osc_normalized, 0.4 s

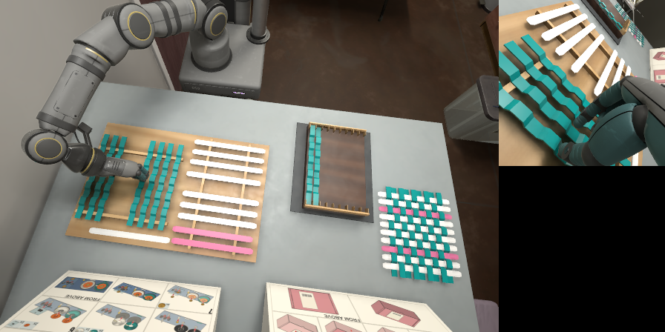R 548 -118 57, 0 0 -100, 4 100 0, 11, tips 12 22 105, 13 56 105, 6 36 62. Base. Camera 708 170 690, -33 1 -94, -10 99 5

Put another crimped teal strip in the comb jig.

[-0.001, -0.018, -0.125, 0.000, 0.000, 0.014, 0.71, 0.000, 0.000, 0.000, 0.000, 0.000, 0.000, 0.000, 0.000, 0.000, 0.000, 0.000, 0.000]
